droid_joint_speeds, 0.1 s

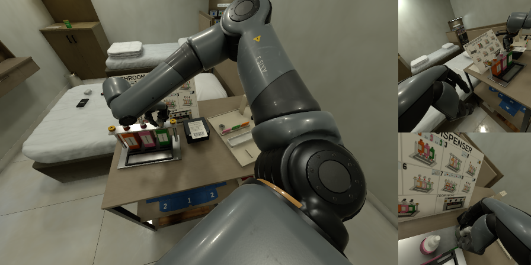R joints 111 54 -111 113 88 -92 150, 561 -171 164, 1 0 -100, 25 -97 0, 26, tips 13 26 123, 25 66 124, 6 70 124, -14 43 56. L joints 62 74 -33 69 121 -86 -28, 618 356 303, -16 -30 -94, -68 72 -12, 12, tips 17 -26 124, 25 -67 125, 6 -44 75, -13 -40 66. Torso joints 611. Base. Head -38 48. Camera 114 -48 564, 53 -41 -74, -62 -79 0

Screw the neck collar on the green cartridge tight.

[-0.10, -0.26, 0.13, -0.50, 0.54, -0.32, 0.60, 0.89, 0.000, 0.000, 0.000, 0.000, 0.000, 0.000, 0.000, 0.000, 0.000, 0.000, 0.000, 0.000, -0.01, 0.01, 0.01, 0.01, 0.01, 0.00, 0.00, 0.87, 0.000, 0.000, 0.000, 0.000, 0.000, 0.000, 0.000, 0.000, 0.000, 0.000, 0.000, 0.000, 0.000, 0.000, 0.000, 0.00, 0.00, 0.00]
